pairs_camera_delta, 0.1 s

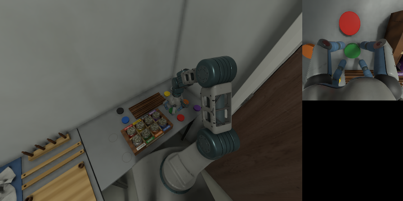R 165 62 883, 0 64 77, -99 -12 10, 66, tips 0 -42 158, 43 0 158, 0 43 157, -43 0 158. Base. Camera 756, 0 -64 -77

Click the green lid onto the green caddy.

position x=+0 y=+10 z=+12 rotation rx=+0.5 ry=+0.0 rz=+0.0 grip=-6 thumb thumb_x=+0 thumb_y=+5 thumb_z=+0 index index_x=-5 index_y=+0 index_z=+0 middle middle_x=+0 middle_y=-5 middle_z=+0 ring ring_x=+5 ring_y=+0 ring_z=+0 | base forward=+0 left=+0 turn_left=+0.0
